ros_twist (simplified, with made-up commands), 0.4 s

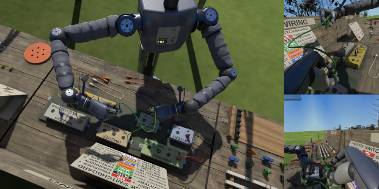R 484 -320 321, -2 80 -60, 82 36 45, 3, tips 15 35 124, 16 60 126, 7 45 62, -10 43 56, -22 42 50. L 463 -141 181, -38 -46 -80, -34 88 -34, 3, tips 19 -33 124, 18 -56 126, 6 -45 63, -10 -43 56, -22 -41 51. Base. Camera 765 -330 1081, -41 16 -90, 19 98 9

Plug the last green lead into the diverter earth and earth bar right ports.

right_twist: {linear: {x: 0.002, y: 0.003, z: 0.000}, angular: {x: 0.00, y: 0.00, z: 0.02}}
right_gripper: {position: 0.000}
right_thumb: {thumb_x: 0.000, thumb_y: 0.000, thumb_z: 0.000}
right_index: {index_x: 0.000, index_y: 0.000, index_z: 0.000}
right_middle: {middle_x: 0.000, middle_y: 0.000, middle_z: 0.000}
right_ring: {ring_x: 0.000, ring_y: 0.000, ring_z: 0.000}
right_little: {little_x: 0.000, little_y: 0.000, little_z: 0.000}
left_twist: {linear: {x: 0.002, y: 0.004, z: 0.000}, angular: {x: 0.00, y: 0.00, z: 0.00}}
left_gripper: {position: 0.000}
left_thumb: {thumb_x: -0.004, thumb_y: 0.000, thumb_z: 0.002}
left_index: {index_x: 0.000, index_y: 0.000, index_z: 0.000}
left_middle: {middle_x: 0.000, middle_y: 0.000, middle_z: 0.000}
left_ring: {ring_x: 0.000, ring_y: 0.000, ring_z: 0.000}
left_little: {little_x: 0.000, little_y: 0.000, little_z: 0.000}
cmd_vel: {linear: {x: 0.000, y: 0.000}, angular: {z: -0.001}}
